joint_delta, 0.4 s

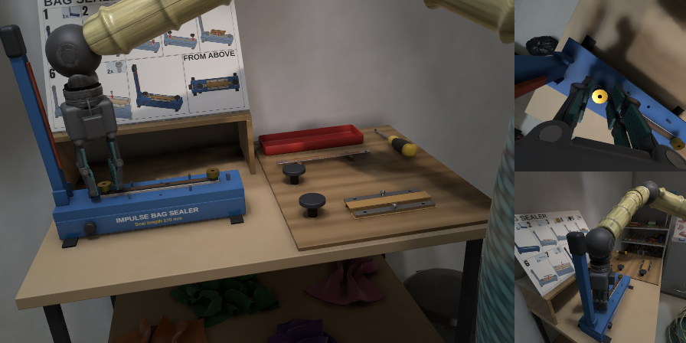R joints 114 10 55 75 -58 -70 71, 858 57 94, 0 -1 -100, -32 -95 1, 33. Torso joints 534. Base. Camera 80 422 435, 66 -64 -40, -72 -69 -7

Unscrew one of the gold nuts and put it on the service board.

R535474435500571539930500 B500500500
